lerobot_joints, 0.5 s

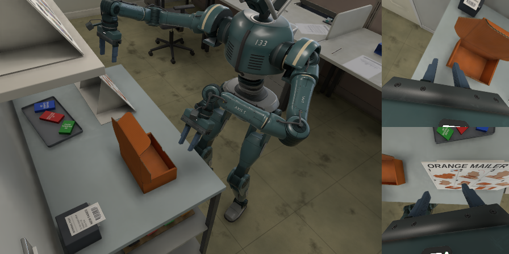R joints 60 74 -36 92 79 -103 12, 456 -485 321, 20 -1 -98, -1 -100 1, 76. L joints 70 26 -71 103 44 -91 67, 541 71 234, 53 -2 -85, -2 -100 1, 35. Torso joints 461. Base. Camera 1073 498 983, -57 -44 -70, -66 75 7
{"right_j1.pos": 59.5, "right_j2.pos": 73.9, "right_j3.pos": -35.7, "right_j4.pos": 92.1, "right_j5.pos": 78.9, "right_j6.pos": -103.5, "right_j7.pos": 12.0, "right_grip.pos": 69, "left_j1.pos": 70.1, "left_j2.pos": 25.8, "left_j3.pos": -70.5, "left_j4.pos": 102.8, "left_j5.pos": 44.4, "left_j6.pos": -91.5, "left_j7.pos": 67.0, "left_grip.pos": 32, "t1.pos": 460.9, "forward.pos": 0.0, "left.pos": 0.0, "turn_left.pos": 0.0}

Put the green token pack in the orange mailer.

{"right_j1.pos": 59.5, "right_j2.pos": 74.0, "right_j3.pos": -35.7, "right_j4.pos": 92.2, "right_j5.pos": 78.9, "right_j6.pos": -103.4, "right_j7.pos": 12.0, "right_grip.pos": 69, "left_j1.pos": 70.1, "left_j2.pos": 25.8, "left_j3.pos": -70.5, "left_j4.pos": 102.9, "left_j5.pos": 44.4, "left_j6.pos": -91.6, "left_j7.pos": 67.0, "left_grip.pos": 32, "t1.pos": 460.9, "forward.pos": -39.3, "left.pos": -82.3, "turn_left.pos": 12.1}
